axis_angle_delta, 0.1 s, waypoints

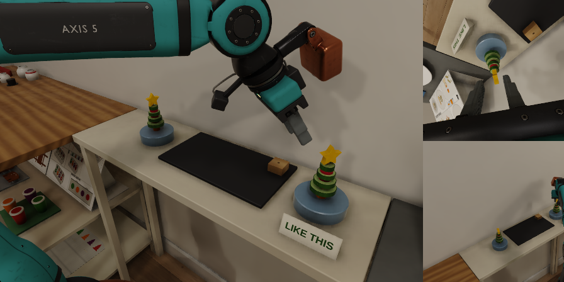R 380 -373 197, 36 -41 -84, 76 65 0, 35. Camera -76 -454 429, 76 43 -49, 48 -87 -3

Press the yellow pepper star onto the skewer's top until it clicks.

done
